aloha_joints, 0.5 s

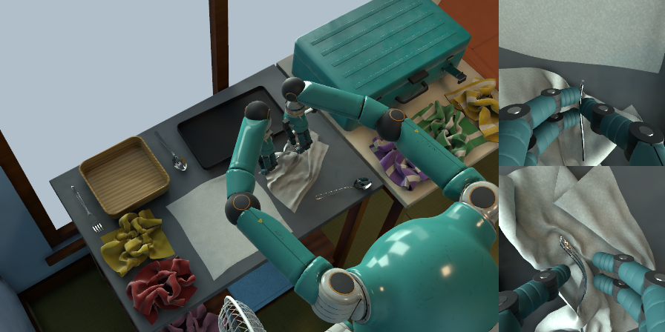R joints 117 25 -67 42 90 -103 -142, 609 -30 831, -21 -2 -98, -97 -8 21, 20, tips 0 -20 145, 12 18 147, -12 18 146. L joints 111 41 -67 63 -85 101 52, 595 103 828, -20 -2 -98, 98 10 -20, 0, tips 0 6 145, 12 -8 146, -12 -7 146. Torso joints 350. Base. Camera -211 707 2466, 43 -29 -85, -53 -85 2
[1.946, 0.717, -1.174, 1.091, -1.490, 1.761, 0.915, 0.00, 0.000, 0.006, 0.145, 0.012, -0.008, 0.146, -0.012, -0.007, 0.146, 2.035, 0.430, -1.162, 0.731, 1.571, -1.806, -2.476, 0.16, 0.000, -0.020, 0.145, 0.012, 0.018, 0.147, -0.012, 0.018, 0.146, 0.350, 0.000, 0.000, 0.000]

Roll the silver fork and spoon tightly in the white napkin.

[1.945, 0.717, -1.173, 1.092, -1.490, 1.761, 0.915, 0.00, 0.000, -0.022, 0.128, 0.012, 0.017, 0.132, -0.012, 0.018, 0.132, 2.030, 0.432, -1.161, 0.736, 1.569, -1.802, -2.474, 0.09, 0.000, -0.015, 0.146, 0.012, 0.013, 0.147, -0.012, 0.014, 0.146, 0.350, 0.000, 0.000, 0.000]
